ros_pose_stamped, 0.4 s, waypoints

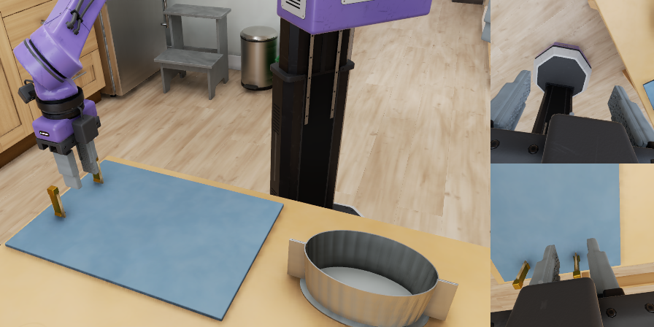R 251 -694 892, -1 2 -100, 67 -74 -2, 35. L 480 -13 1109, 0 0 -100, 0 -100 0, 94. Base. Camera 959 -703 1349, -75 34 -56, 42 91 -1
right_pose: {position: {x: 0.2512, y: -0.6937, z: 0.8920}, orientation: {x: -0.933, y: -0.361, z: 0.001, w: 0.009}}
right_gripper: {position: 0.0352}
left_pose: {position: {x: 0.4801, y: -0.0129, z: 1.1095}, orientation: {x: 1.000, y: 0.000, z: 0.000, w: 0.000}}
left_gripper: {position: 0.0940}
base: {forward: 0.0000, left: 0.0000, turn_left: 0.000}

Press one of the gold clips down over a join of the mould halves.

right_pose: {position: {x: 0.1817, y: -0.7499, z: 0.8639}, orientation: {x: -0.934, y: -0.357, z: -0.001, w: 0.002}}
left_pose: {position: {x: 0.4802, y: -0.0129, z: 1.1095}, orientation: {x: 1.000, y: 0.000, z: 0.000, w: 0.000}}
